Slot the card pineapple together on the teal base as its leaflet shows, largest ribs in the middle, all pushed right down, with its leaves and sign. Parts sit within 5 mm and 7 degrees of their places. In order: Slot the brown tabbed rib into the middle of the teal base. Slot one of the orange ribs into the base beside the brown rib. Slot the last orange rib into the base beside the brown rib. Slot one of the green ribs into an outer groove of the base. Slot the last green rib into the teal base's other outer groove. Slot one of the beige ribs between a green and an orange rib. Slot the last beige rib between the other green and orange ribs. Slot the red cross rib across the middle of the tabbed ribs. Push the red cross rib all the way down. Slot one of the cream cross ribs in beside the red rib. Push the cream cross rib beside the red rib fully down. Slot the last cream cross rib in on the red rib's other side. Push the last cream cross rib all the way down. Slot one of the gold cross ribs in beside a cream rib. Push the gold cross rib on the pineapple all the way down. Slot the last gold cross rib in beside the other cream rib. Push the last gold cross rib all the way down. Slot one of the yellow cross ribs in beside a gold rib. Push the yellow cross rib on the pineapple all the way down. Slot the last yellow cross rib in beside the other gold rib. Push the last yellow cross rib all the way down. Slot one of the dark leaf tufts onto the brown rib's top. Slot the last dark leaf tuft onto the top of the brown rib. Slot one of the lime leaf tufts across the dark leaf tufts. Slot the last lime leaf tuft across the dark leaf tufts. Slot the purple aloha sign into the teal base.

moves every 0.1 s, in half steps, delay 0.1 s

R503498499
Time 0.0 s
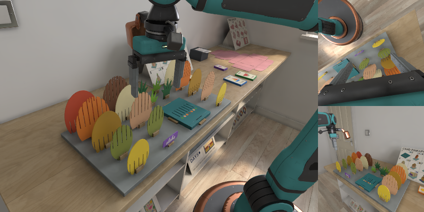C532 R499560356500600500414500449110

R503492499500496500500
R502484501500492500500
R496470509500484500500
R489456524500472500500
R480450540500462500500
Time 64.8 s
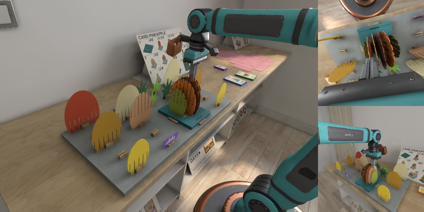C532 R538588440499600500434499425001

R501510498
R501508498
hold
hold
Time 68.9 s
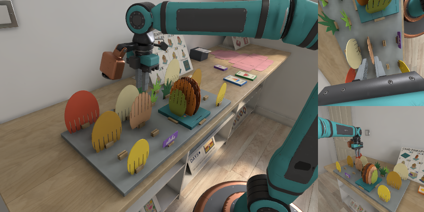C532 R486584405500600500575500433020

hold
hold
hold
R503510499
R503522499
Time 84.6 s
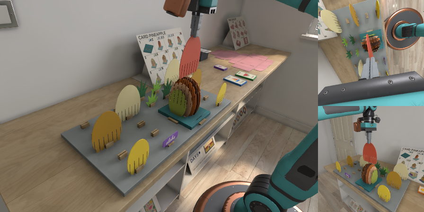C532 R532543433500600500575500434001

hold
hold
R501502498
R503504499
R503508499
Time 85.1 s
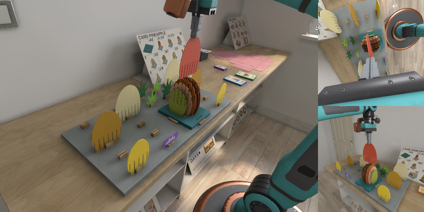C532 R532543434500600500575500434001

R503510499
R501514498
R501522498
R501544498
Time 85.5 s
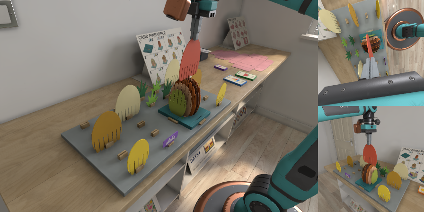C532 R532545434500600500575500434001

R501566498
R503582499
R503588499
R503590499
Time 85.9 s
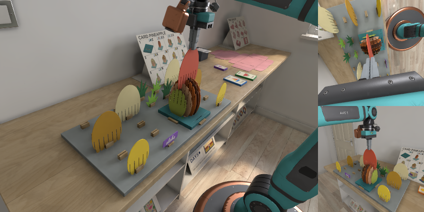C532 R532557434500600500575500434001

R501588498
R501576498
R501560498
R503552499
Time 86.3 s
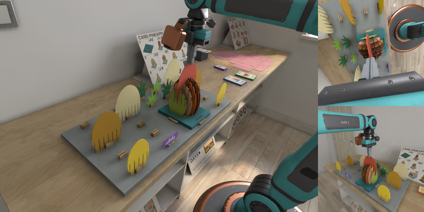C532 R532569434500600500575500434001

R503550499
R501554498
R501554498
R501542498
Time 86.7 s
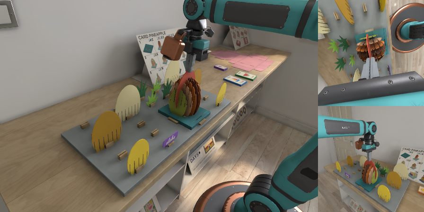C532 R532578434500600500575500434001

R503528499
hold
hold
hold
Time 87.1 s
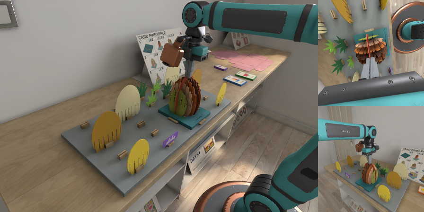C532 R532582434500600500575500434001

R501498498
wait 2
R501498498500500500510
R501498498500500500507
hold
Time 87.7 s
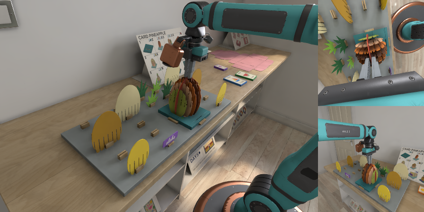C532 R532583434500600500575500434011

hold
R503492499
R503482499
R506478496
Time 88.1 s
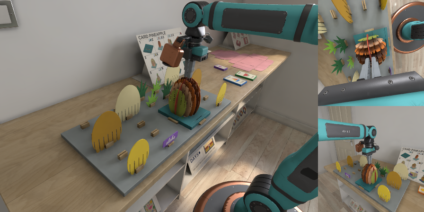C532 R532582434500600500575500434006

R513484488
R517496485
R513508488
R509514493
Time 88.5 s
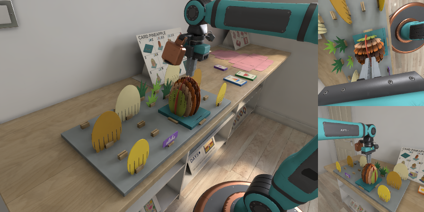C532 R533580432500600500575500434006

R503516497
R503512497
hold
hold
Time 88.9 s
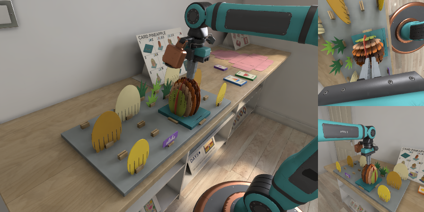C532 R534583432500600500575500434006

R501502498
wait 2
R501494498
R501482498
R485464494
R458446488
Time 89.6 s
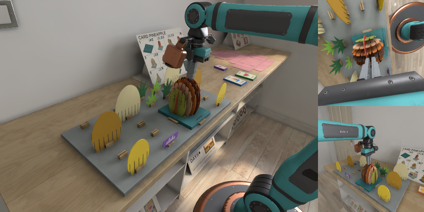C532 R534582432500600500575500434006

R424444481
R394452474
R377466469500500500514
R367478466
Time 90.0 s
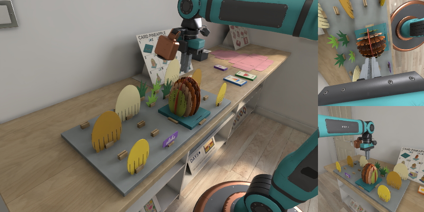C532 R524575430500600500575500434006

R366490465
R364500464
R364510464
R364518464
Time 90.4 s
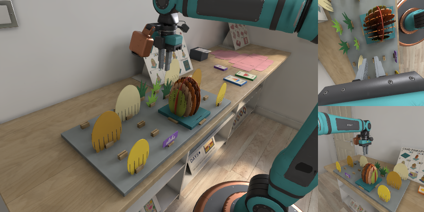C532 R503572425501600500575500434020

R369526466
R379536468
R399544473
R426548480
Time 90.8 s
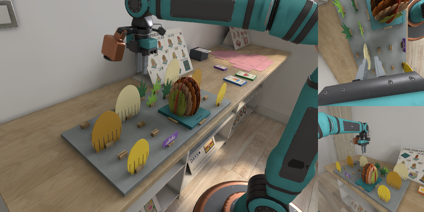C532 R482576420501600500575500434020

R454544486
R479532494
R493520497
hold
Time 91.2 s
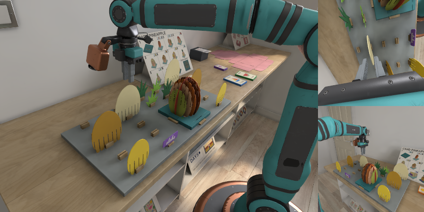C532 R473583418501600500575500434020

hold
hold
R503498499
hold
hold
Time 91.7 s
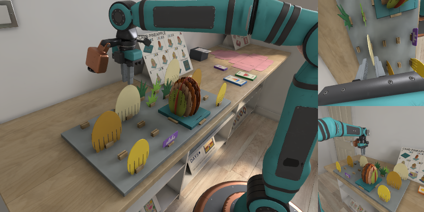C532 R472585418500600500575500434020

R503506499
R503516499
R503524499
R503524499
R504518500
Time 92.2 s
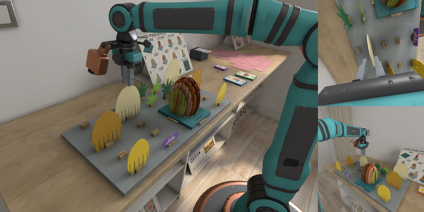C532 R472587417500600500575500434020

R504510500
R504504500
R503500499
hold
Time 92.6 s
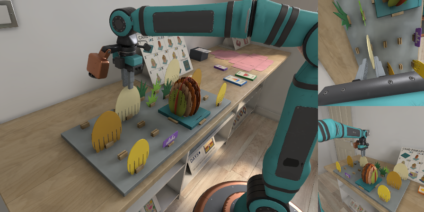C532 R472590417500600500575500434020

R503498499499500502480
hold
hold
hold
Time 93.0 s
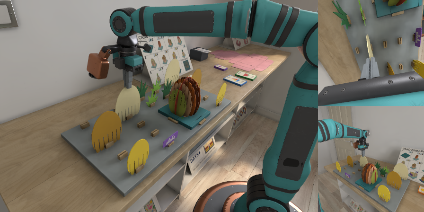C532 R472590417500600500575500434001

R503484499
R503462499
R504434500
R508414501
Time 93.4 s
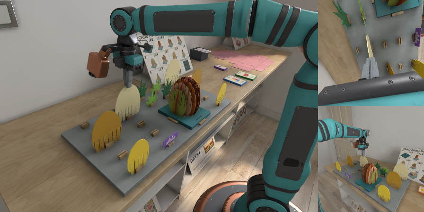C532 R472588417500600500575500434001

R522400504
R540388507
R560384511
R576386515
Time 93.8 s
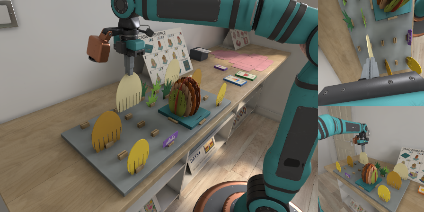C532 R474574418500600500575500434001

R590394518
R600404520501500498500
R610412521
R613420523
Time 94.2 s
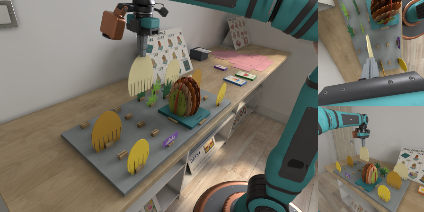C532 R487557421499600500575500434001

R619426525
R623434526
R627440526
R629450527
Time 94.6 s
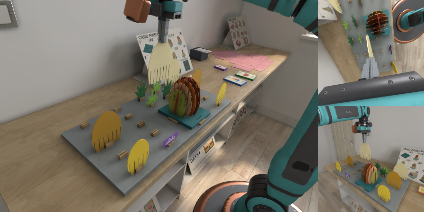C532 R505545424500600500575500434001

R629462527
R627478526
R610500521
R580522514
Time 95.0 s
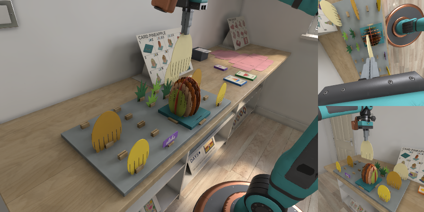C532 R525539428499600500575500434001

R548534508
R524532505
R510522502
hold
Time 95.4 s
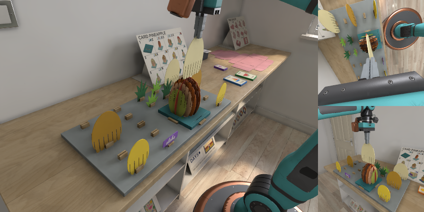C532 R535543430500600500575500434001

hold
hold
hold
R503502499
R501504498
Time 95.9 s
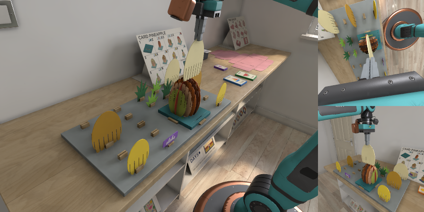C532 R535545431500600500575500434001

R501508498
R501510498
R503514499
R503522499
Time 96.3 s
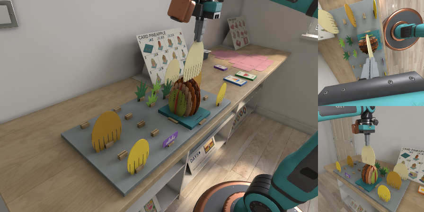C532 R535546430500600500575500434001

R503542499
R501564498
R501580498
R501586498
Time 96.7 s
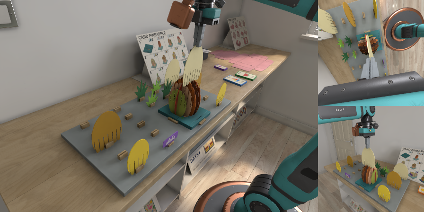C532 R535552431500600500575500434001

R501588498
R503586499
R503574499
R503558499
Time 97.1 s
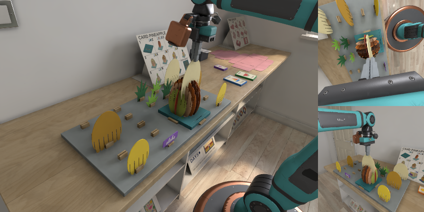C532 R535566431500600500575500434001

R501550498
R501548498
R501552498
R501550498
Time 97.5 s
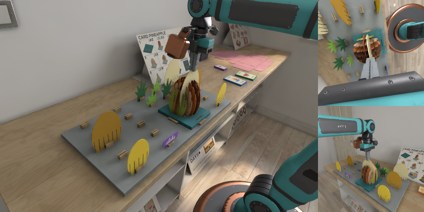C532 R535575431500600500575500434001

R501538498
R501524498
hold
hold
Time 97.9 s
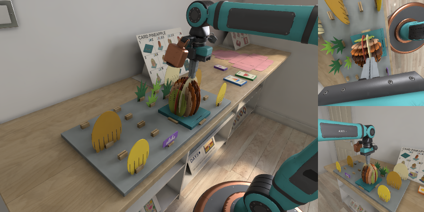C532 R535582431500600500575500434001

R503500499
hold
hold
R501498498502500501510
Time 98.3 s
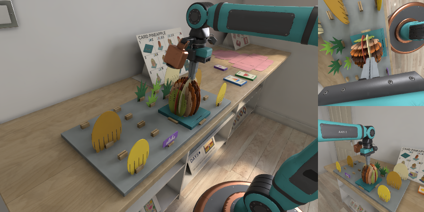C532 R535583431500600500575500434001

R501498498502500501507
hold
hold
R503492499
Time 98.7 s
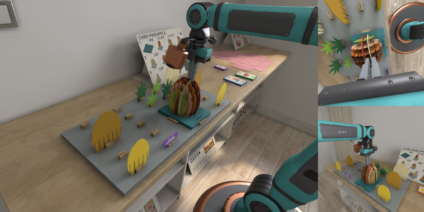C532 R535583431500600501575500434006

R503482499
R507478494
R513484488
R517498485
